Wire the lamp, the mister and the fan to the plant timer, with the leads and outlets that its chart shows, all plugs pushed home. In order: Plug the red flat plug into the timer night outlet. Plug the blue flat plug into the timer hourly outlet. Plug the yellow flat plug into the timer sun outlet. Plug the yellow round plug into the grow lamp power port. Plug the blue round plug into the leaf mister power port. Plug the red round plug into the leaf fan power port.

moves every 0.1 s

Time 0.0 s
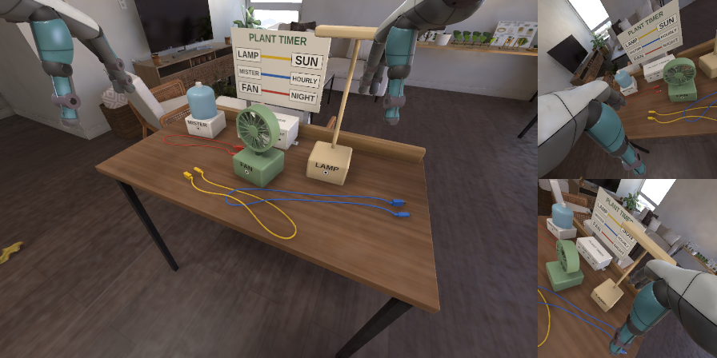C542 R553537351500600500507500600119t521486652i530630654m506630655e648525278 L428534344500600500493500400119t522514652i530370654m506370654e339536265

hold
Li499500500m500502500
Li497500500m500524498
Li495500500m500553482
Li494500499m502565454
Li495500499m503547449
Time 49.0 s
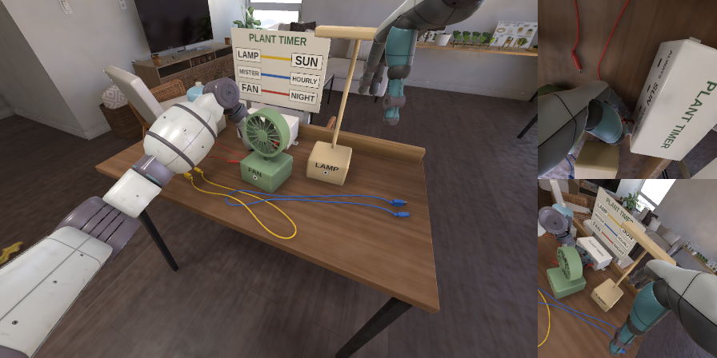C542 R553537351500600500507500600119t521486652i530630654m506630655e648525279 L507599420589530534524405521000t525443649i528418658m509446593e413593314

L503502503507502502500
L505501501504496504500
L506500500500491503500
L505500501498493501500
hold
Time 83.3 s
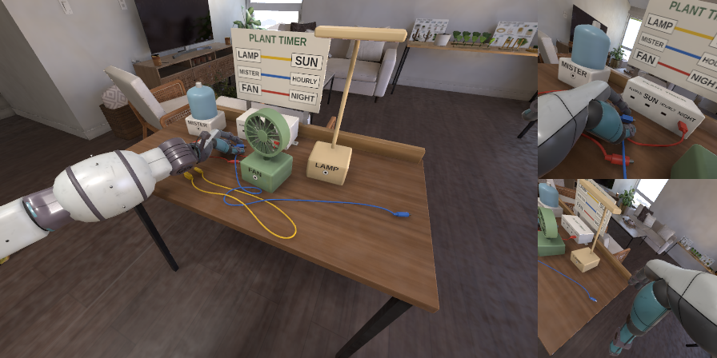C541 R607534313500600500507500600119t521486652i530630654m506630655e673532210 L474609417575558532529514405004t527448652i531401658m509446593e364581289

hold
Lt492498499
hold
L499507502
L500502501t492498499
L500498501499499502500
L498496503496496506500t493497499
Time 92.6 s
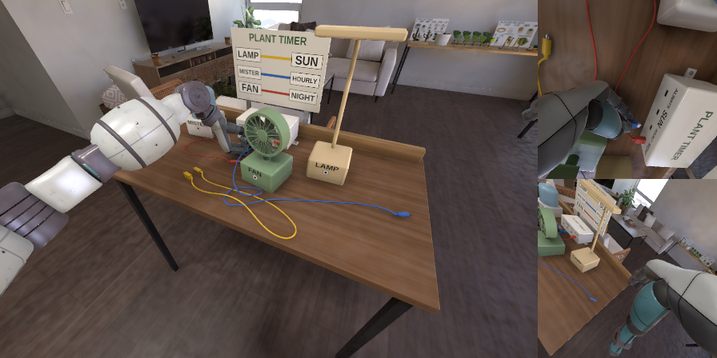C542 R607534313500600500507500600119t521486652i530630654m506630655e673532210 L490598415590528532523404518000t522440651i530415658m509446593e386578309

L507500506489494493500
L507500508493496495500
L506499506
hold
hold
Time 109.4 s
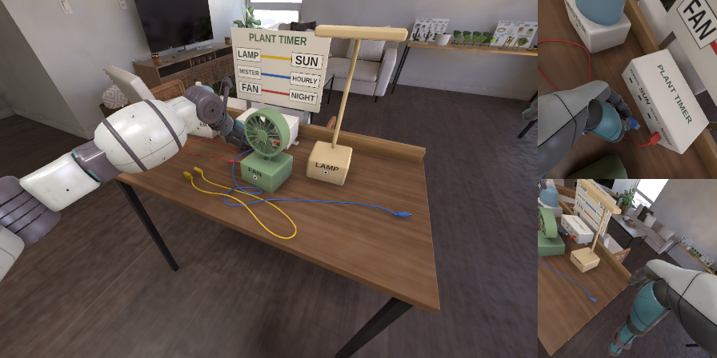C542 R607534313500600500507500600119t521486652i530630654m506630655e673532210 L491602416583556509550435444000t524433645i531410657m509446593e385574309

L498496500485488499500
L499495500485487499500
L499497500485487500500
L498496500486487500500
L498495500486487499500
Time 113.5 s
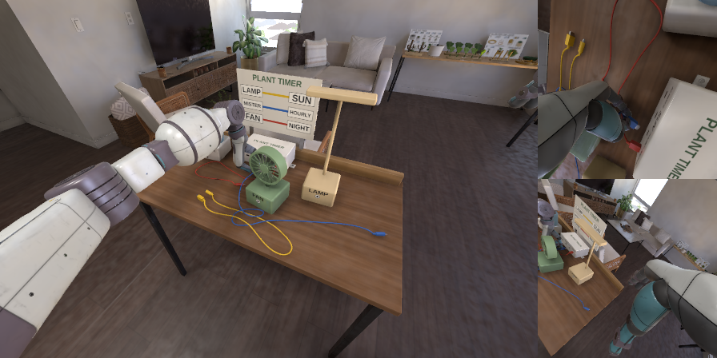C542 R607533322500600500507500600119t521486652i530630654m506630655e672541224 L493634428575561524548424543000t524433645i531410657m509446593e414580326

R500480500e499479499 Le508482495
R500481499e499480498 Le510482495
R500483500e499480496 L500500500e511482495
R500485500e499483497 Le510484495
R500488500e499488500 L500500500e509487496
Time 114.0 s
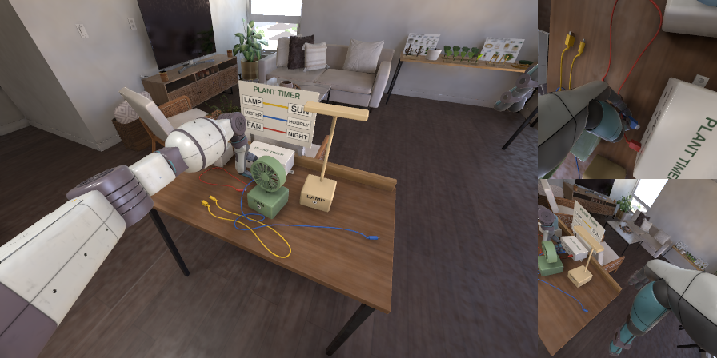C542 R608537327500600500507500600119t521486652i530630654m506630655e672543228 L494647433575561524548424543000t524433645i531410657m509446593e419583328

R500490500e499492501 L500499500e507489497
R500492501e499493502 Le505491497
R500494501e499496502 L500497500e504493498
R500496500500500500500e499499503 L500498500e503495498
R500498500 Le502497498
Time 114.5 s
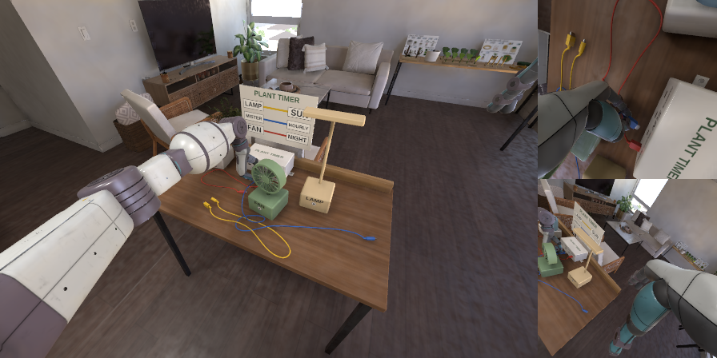C542 R608538329500600500507500600119t521486652i530630654m506630655e672545231 L494651435575561524548424543000t524433645i531410657m509446593e422584329

L500499500
R500500500
hold
hold
L503498502501492501500
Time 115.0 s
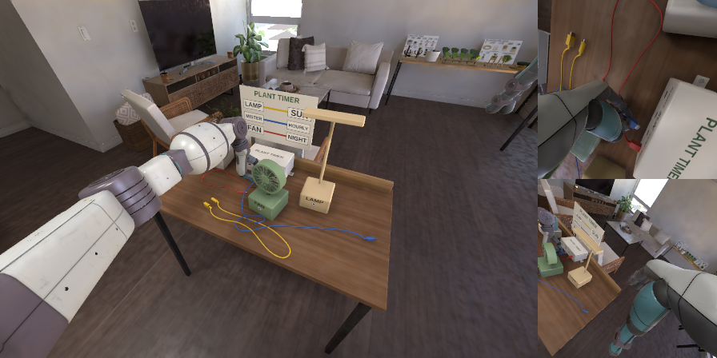C542 R608539330500600500507500600119t521486652i530630654m506630655e672545231 L494651435575561525548424544000t524433645i531410657m509446593e423584329

L507498503501485502500
L509498503501482502500
L509498504501483501500
L507499504501489501500
L505499505
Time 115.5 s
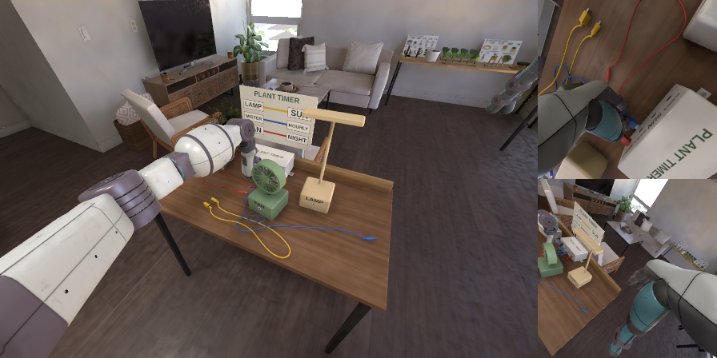C542 R608539330500600500507500600119t521486652i530630654m506630655e672545231 L497651438564563544537424553000t524433645i531410657m509446593e422585328

hold
hold
hold
hold
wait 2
L501501500500500499500
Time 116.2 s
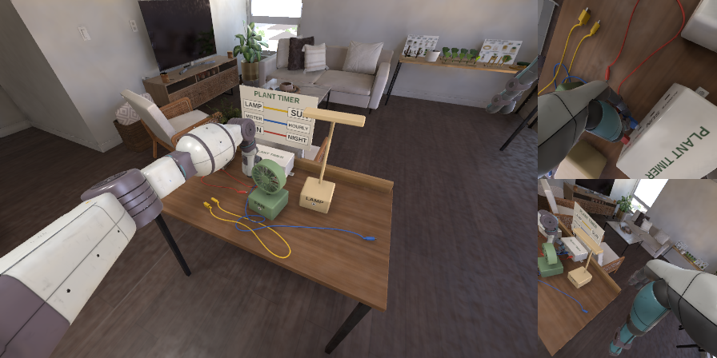C542 R608539330500600500507500600119t521486652i530630654m506630655e672545231 L498651439564563544537424553000t524433645i531410657m509446593e423585329

L501502500
L500501500499501499500
hold
L500499500500500500500
hold
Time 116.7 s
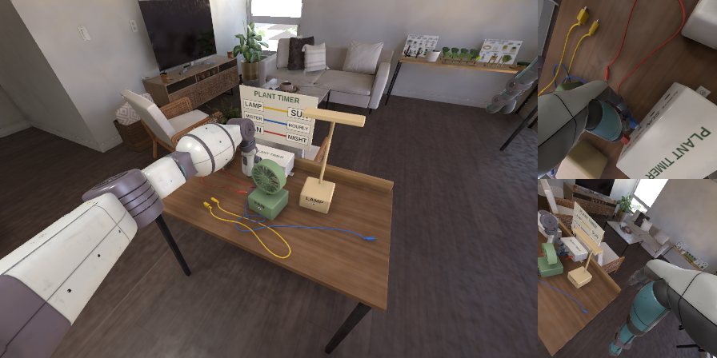C542 R608539330500600500507500600119t521486652i530630654m506630655e672545231 L498651439565562543537424554000t524433645i531410657m509446593e424585329

hold
L501500501500500501500
L502500502
L502500503
L502500503501500501500
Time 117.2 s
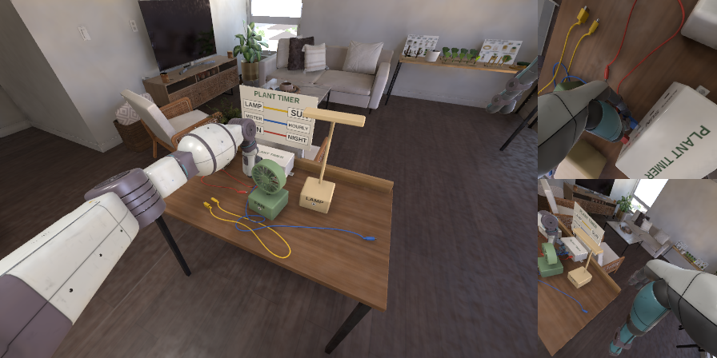C542 R608539330500600500507500600119t521486652i530630654m506630655e672545231 L498651439565563543538424554000t523433645i531410657m509446593e425585329

L502500503502500503500
L503500502502500504500
L502500503500500501500
L501500503499500497500
L500500504498500495500
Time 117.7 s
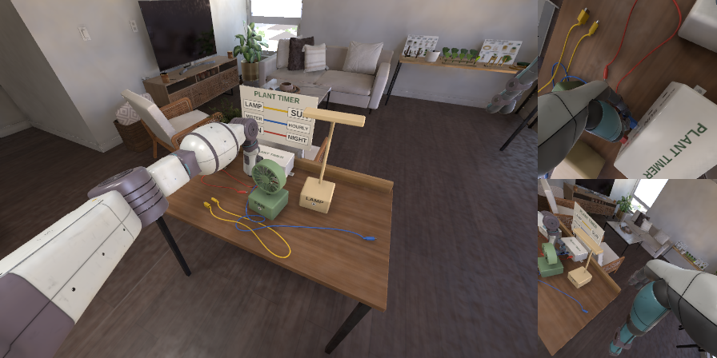C542 R608539330500600500507500600119t521486652i530630654m506630655e672545232 L499651440563564544539425553000t523432644i531410657m509446593e426584330

L501501504498500495500
L502500503500500498500e502496502
L503500502502500502500e500495502
Le502497502
hold
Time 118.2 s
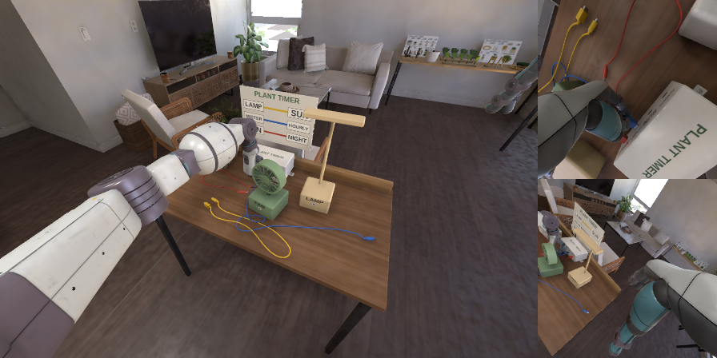C542 R608539330500600500507500600119t521486652i530630654m506630655e672545232 L499652441564563544538424553000t523432644i531409657m509446593e427584330

hold
hold
L505501502502496502500
L507501502502493504500
L506500503499495502500
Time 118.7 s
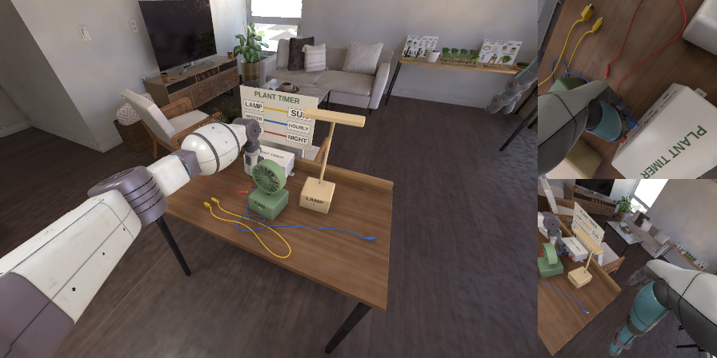C541 R608539330500600500507500600119t521486652i530630654m506630655e672545232 L500652441559565548537425555000t523432644i531409657m509446593e427584330

L504499505495499499500
L501500506495503496500
L500501506497507494500
L499502504500509495500
L499502504504509496500
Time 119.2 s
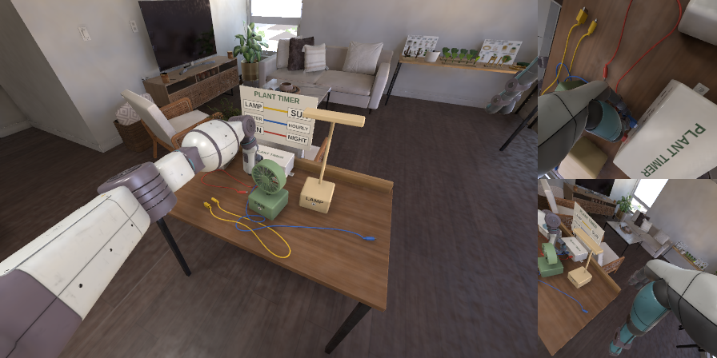C542 R608539330500600500507500600119t521486652i530630654m506630655e672545232 L499651442567563539537426556000t523431644i531408657m509446593e431582332

L500503503507505499500
L502503502508501502500
L506502500507497504500
L507502501504494504500
L508501502501492504500
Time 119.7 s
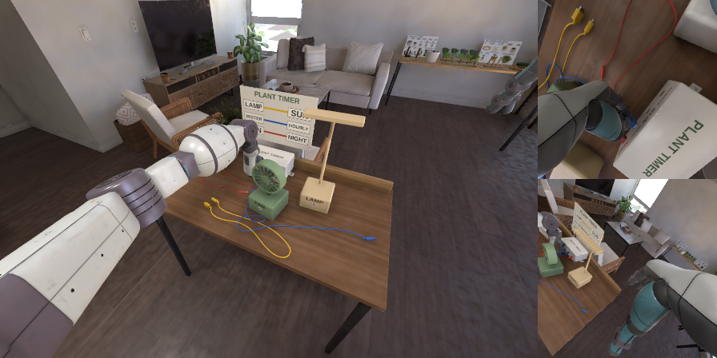C541 R608539330500600500507500600119t521486652i530630654m506630655e672545232 L499652442563562547540423550000t523431644i531408657m509446593e426585330

L508500503497491503500
L507500504495494500500
L504501505495498497500
L502502505498503496500
L501502505501507497500
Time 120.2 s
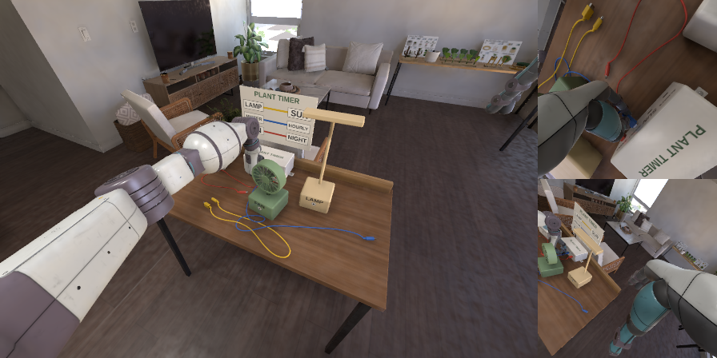C541 R608539330500600500507500600119t521486652i530630654m506630655e672545232 L500651442562564545537426556000t523431643i531408657m509446593e430584331

L502502505502506498500
L503502504
hold
hold
L502501505500504497500
L501501506499507495500
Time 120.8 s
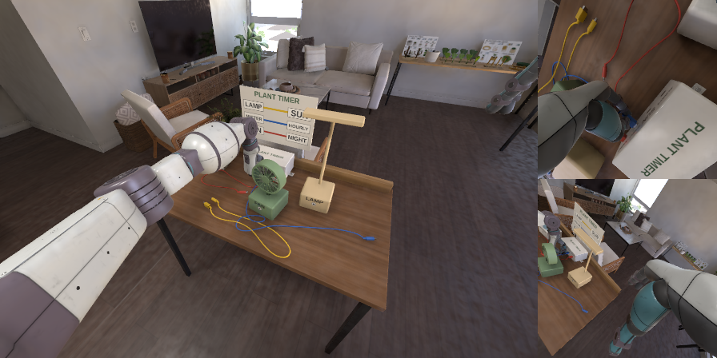C541 R608539330500600500507500600119t521486652i530630654m506630655e672545232 L499651442565563542538425554000t523431643i531408657m509446593e430584331

L502501506502505498500e501497502
L504502504506502501500
L506502501507497504500
L507502500505494505500
L508501501500492504500
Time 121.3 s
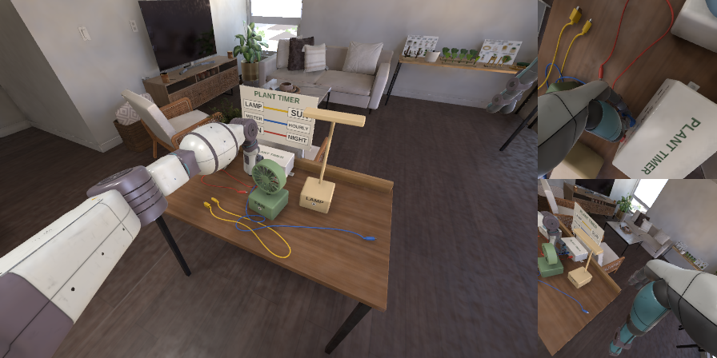C541 R608538330500600500507500600119t521486652i530630654m506630655e672545232 L500651442564562546540422549000t524431643i531408657m509446593e426584330

L508501502497492502500
L507501504494494500500
L504500505493498497500
L502501505494503495500
L501502505497507494500
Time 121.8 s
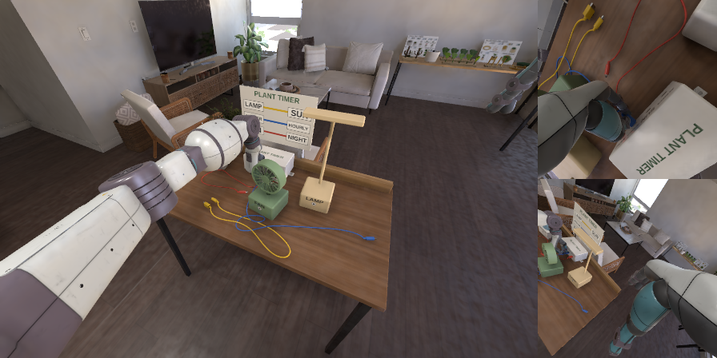C541 R608538330500600500507500600119t521486652i530630654m506630655e672545232 L500651443562565544535427559000t524430643i531407657m509446593e433582332

L500502504501509495500
L500503504504509497500
L502503503506506500500
L504503502506502502500
L506502502503497502500
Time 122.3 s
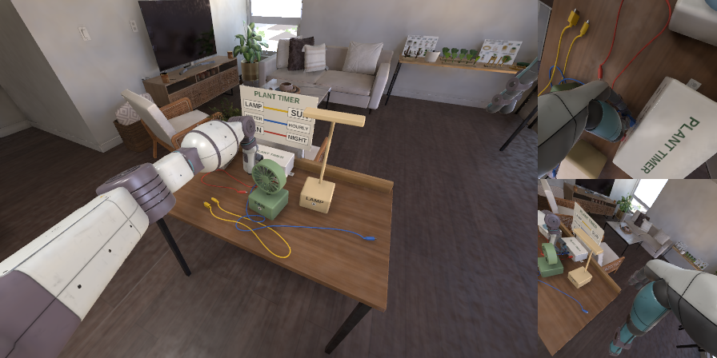C541 R608538330500600500507500600119t521486652i530630654m506630655e672545232 L500651443568562540540423551000t524430643i530407657m509446593e430583331

L506501502500494502500
L506501502499495501500
L505502503
hold
hold
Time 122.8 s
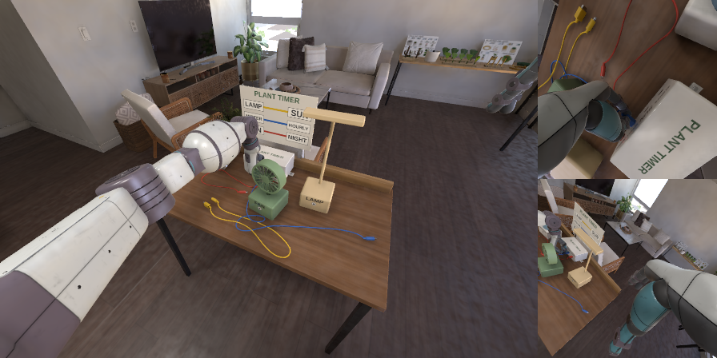C541 R608538330500600500507500600119t521486652i530630654m506630655e672545232 L500651443564563544538425554000t524430643i531407657m509446593e431583331

L505502502500498500500
L506502502500497500500
L507502502501496501500
L507502502502497502500
L505502503499499499500
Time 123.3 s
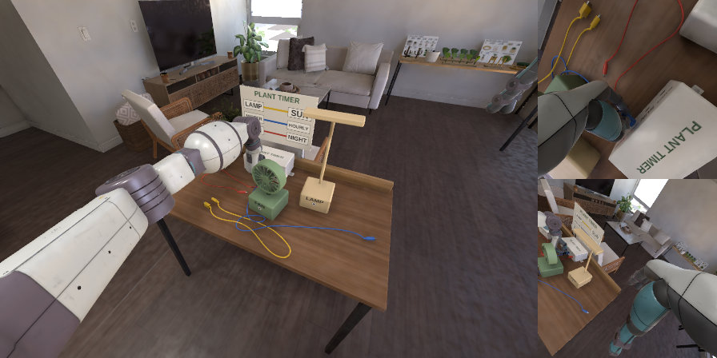C541 R608538330500600500507500600119t521486652i530630654m506630655e672545232 L501651443560564548536425555000t524430643i531407657m509446593e430583331

L503502504496502496500
L503502504498503497500
L504503503502502500500e500498501
L505503503503501501500
L504502503502501500500
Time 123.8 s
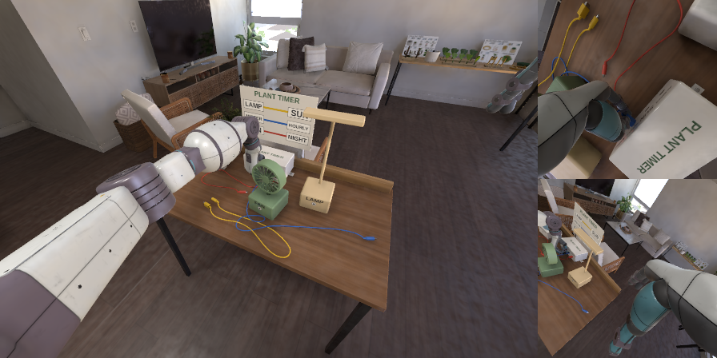C541 R608538330500600500507500600119t521486652i530630654m506630655e672545232 L501651443562564546536425555000t524430643i531407657m509446593e431582332

hold
R501501502499500500500
hold
hold
L502501501
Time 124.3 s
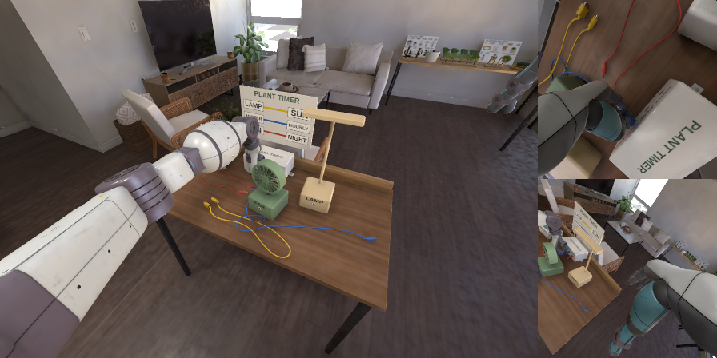C541 R608538330500600500507500600119t521486652i530630654m506630655e672545232 L501651443562563546536425555000t524430643i531407657m509446593e430583331

L499500500
L498499498
L498499497
hold
hold
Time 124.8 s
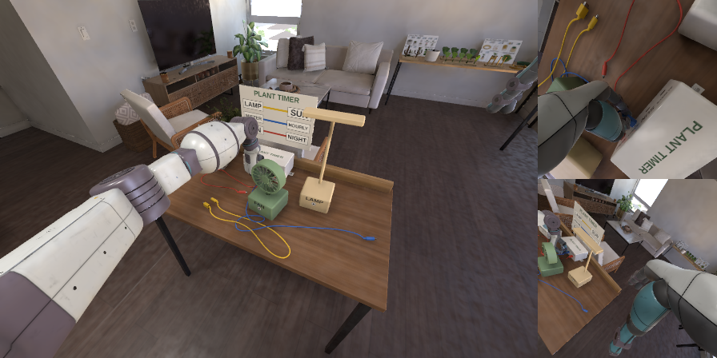C542 R608538329500600499507501600119t521486652i530630654m506630655e672545232 L500651442563563546536424554000t524431644i531409657m509446593e428583330

hold
hold
Lt499510506i501486500
Li500484500
Lt500511505i500483500
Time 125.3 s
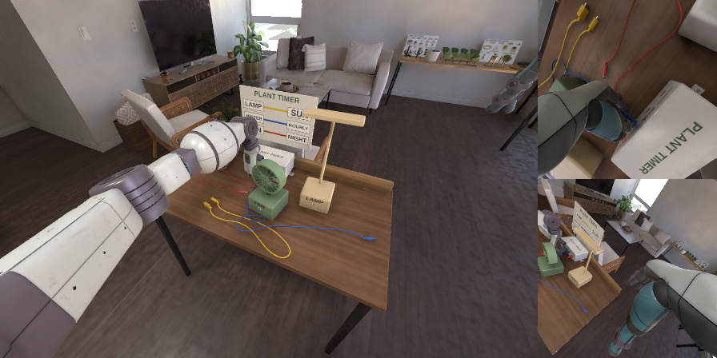C542 R608538329500600499507501600119t521486652i530630654m506630655e672545232 L500650442563563546536424554000t523440649i531396658m509446593e427583330

Lt499504502i499493499
Lt499499499
Lt499496499i499499499
Lt500496498i499501499
hold
Li500502499
Li500503499
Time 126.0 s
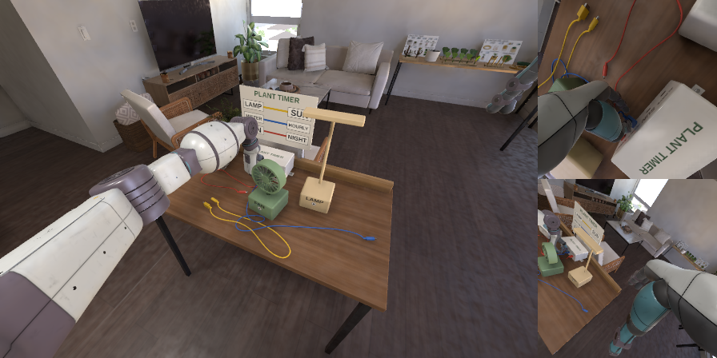C542 R608538329500600499507501600119t521486652i530630654m506630655e672545232 L500651442563563546536424554000t523438648i530395655m509446593e427583330

Li500503499
hold
L499500500
L495500500
L490499501
L487499501
L487498501
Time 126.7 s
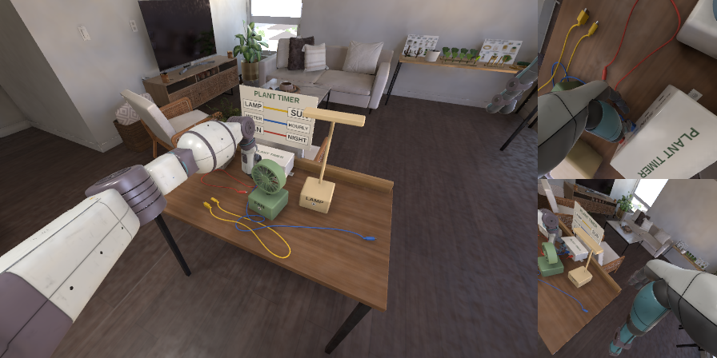C542 R608538329500600499507501600119t521486652i530630654m506630655e672545232 L496650442563563546536424554000t523438648i530396655m509446593e425583330

L486498501
L484498501
L482497499501503501500
L482496496502508503500
L484494495504513505500
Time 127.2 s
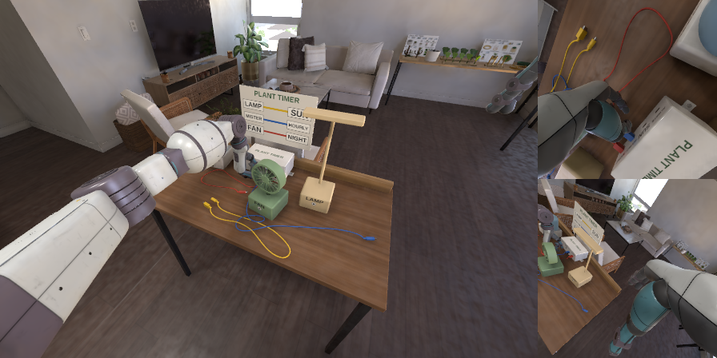C542 R608538329500600499507501600119t521486652i530630654m506630655e672545232 L488649441564563543540424551000t523438648i530396655m509446593e419583329

L486494494505516506500e484492498
L489495494505518507500e485491498
L489494494505518507500e485492498
L489496493505518507500e485495496
L488493494506518506500
